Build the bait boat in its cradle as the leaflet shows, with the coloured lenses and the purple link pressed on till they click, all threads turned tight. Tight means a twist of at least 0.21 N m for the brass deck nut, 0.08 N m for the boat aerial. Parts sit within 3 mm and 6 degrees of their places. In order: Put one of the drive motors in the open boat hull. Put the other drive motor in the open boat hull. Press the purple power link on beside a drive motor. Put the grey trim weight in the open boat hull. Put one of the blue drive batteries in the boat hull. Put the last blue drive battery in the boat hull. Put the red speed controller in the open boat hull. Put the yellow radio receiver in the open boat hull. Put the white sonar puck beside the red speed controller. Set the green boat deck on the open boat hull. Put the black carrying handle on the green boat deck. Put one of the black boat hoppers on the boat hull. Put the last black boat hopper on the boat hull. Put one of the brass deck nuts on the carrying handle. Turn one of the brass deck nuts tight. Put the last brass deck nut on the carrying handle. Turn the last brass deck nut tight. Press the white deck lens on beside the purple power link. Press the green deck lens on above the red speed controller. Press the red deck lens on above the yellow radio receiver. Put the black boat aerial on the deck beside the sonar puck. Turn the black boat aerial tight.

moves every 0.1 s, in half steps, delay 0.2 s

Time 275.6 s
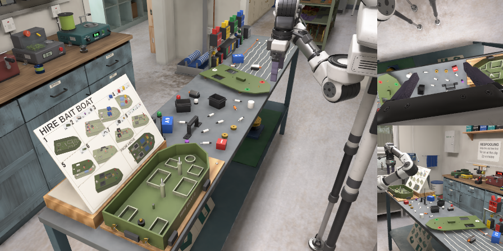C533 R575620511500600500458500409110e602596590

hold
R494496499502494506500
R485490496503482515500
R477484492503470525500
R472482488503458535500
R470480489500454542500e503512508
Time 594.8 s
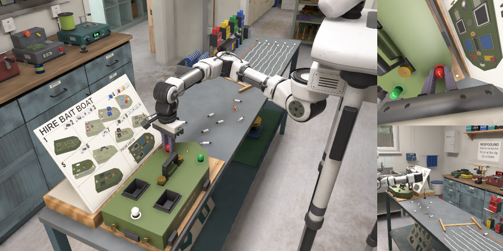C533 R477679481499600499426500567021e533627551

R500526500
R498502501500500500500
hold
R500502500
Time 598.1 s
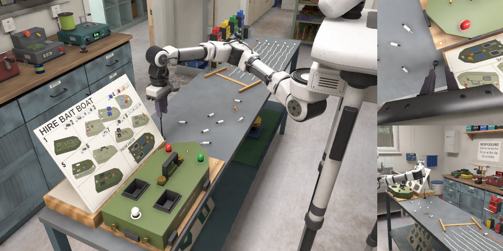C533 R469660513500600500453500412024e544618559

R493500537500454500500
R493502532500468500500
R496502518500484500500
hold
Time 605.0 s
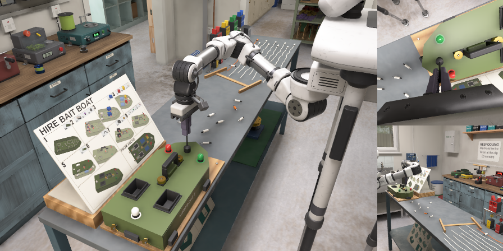C533 R493661479500600498436498423006e543608554

R500500500500612500500e499500498
R500500500502612499500e499498498
R499500498500612500500e494506499
R499500498500612500500e498496497
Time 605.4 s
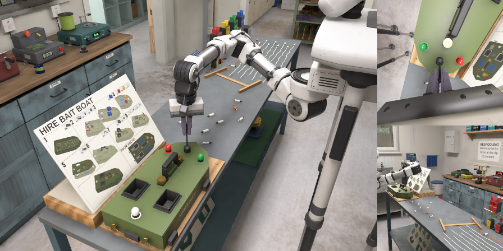C533 R494661479499600499400499496006e544607555

R499500498500612500500e495502496
R499500498500614500500e496498495
R497500500500614500500e492508496
R496500498502612499500e494498495
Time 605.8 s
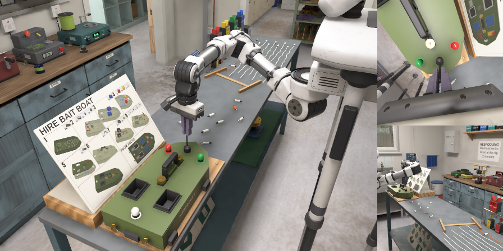C533 R494661479499600500430499571006e544607554

R496500498502612499500e494498495
R496500498500612500500e496496495
R496500498500612500500e496502498
R496500501500612500500e496504498
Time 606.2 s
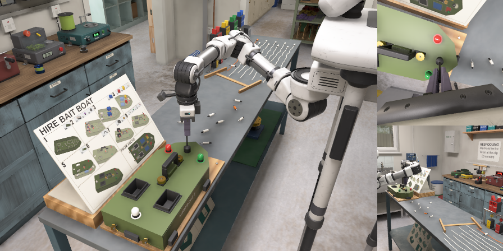C533 R494661479500600501506499600006e543607554

R496500501500614500500e499494496
R496500501502614499500e498498497
R496500501502612499500
R496500501500612500500e500494497
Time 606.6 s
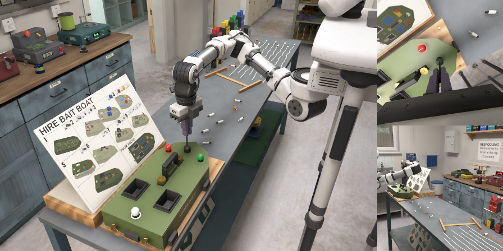C533 R494661479501600501578499562006e543607553

R496500501501606502510e498504501
R497500502500568500509
R498500501500520500500
R498500501500460500500
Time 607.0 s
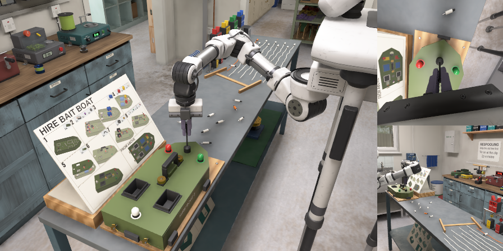C533 R494661478501600500599499490006e543606553

R498500501500412500500
R500500500500390500500e485542506
R501500502500386500500
R500502500500386500500
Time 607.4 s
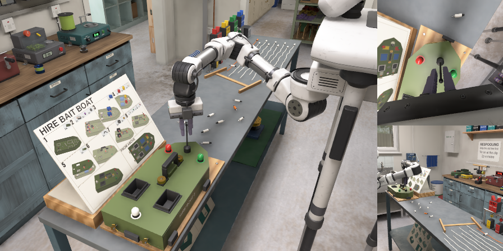C533 R493661479501600501599499517015e542608554

R500502500500388500500
R500500500500388500500e498508501
R501500502500388500500
R501498502500388500500e501504502
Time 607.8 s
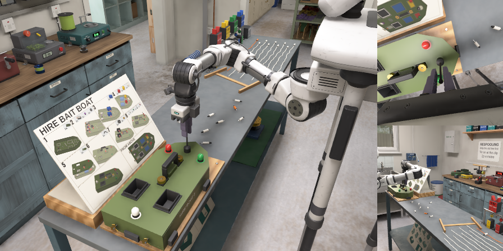C533 R494661479500600501544499590015e539617554

R498500501499386498500e504496502
R498500501500386500500
R500500500500388500500e500508503
R499500498499388498500e501500502
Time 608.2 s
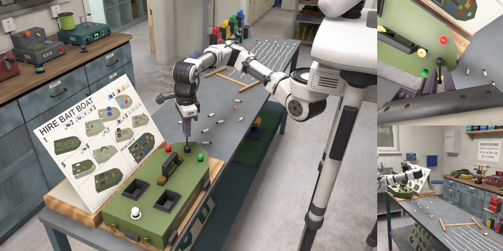C533 R493661479499600501462499592015e539617555

R499500498499388498500
R500500500500386500500e503496500
R500500500500386500500
R500500500500388500500e500500500
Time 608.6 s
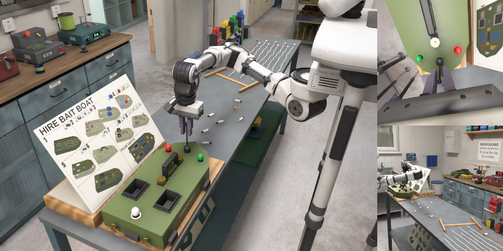C533 R493661479499600500406500534015e539619555

R499500498500388500500e501496502
R500500500500388500500
R500500500499386498500e500500500
R500502500499386498500e502496499
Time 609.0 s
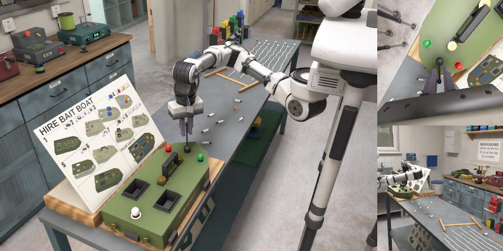C533 R493661479499600500412499452015e539618555

R500500500500388500500e500500500
R500500500500388500500e500498500
R500500500500394500500
R500500500500434500500
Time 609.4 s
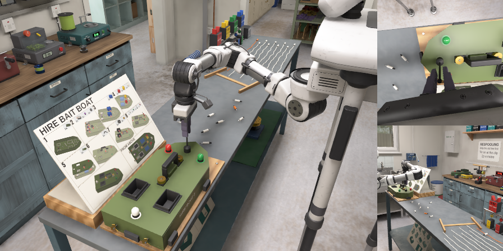C533 R493661479500600499477499403015e539619555

R500500500500476500500
hold
hold
R500500500500500500485
